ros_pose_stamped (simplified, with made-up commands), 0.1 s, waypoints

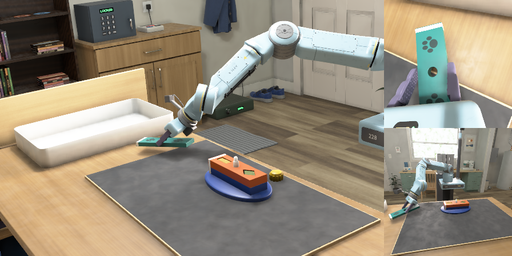R 689 -454 849, 38 -61 -69, -87 -49 -4, 55. Camera 1510 968 1437, -51 -80 -33, -82 56 -8
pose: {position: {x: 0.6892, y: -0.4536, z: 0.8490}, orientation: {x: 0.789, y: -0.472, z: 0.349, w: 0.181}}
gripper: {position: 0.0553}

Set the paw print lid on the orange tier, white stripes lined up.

pose: {position: {x: 0.6882, y: -0.3982, z: 0.8930}, orientation: {x: 0.763, y: -0.510, z: 0.341, w: 0.205}}
gripper: {position: 0.0457}
